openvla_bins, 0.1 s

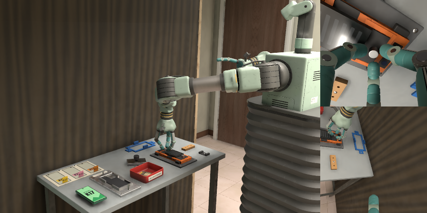R 340 -170 1735, -93 36 -13, -27 -37 89, 142, tips 0 -82 147, 71 41 147, -71 41 147. L 30 201 1647, -1 97 26, -97 6 -25, 21, tips 0 18 146, 16 -9 147, -17 -9 147. Camera 648, 1 -97 -25

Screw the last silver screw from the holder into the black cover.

128 128 128 128 128 128 255 128 128 128 128 128 128 128 128 128 128 128 128 128 86 117 37 128 128 128 128 128 128 128 128 128
